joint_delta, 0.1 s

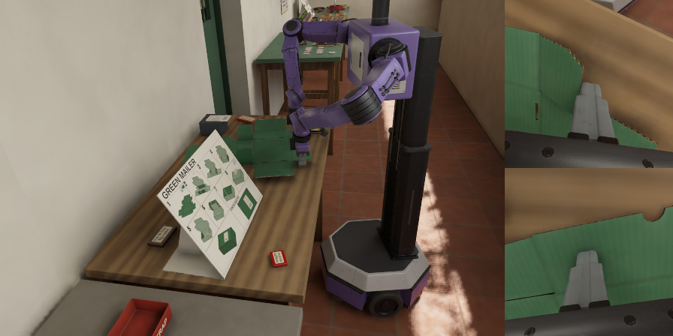R joints 97 28 44 117 -90 -58 108, 358 -116 15, 0 0 -100, 3 100 0, 0. L joints 75 60 71 121 -90 -63 79, 368 158 38, -1 -26 -97, 3 97 -26, 0. Torso joints 819. Base. Camera 516 1535 781, 3 -88 -48, -100 1 -8

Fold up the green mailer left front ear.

R496499500495498503497500 L488528526512555599398500
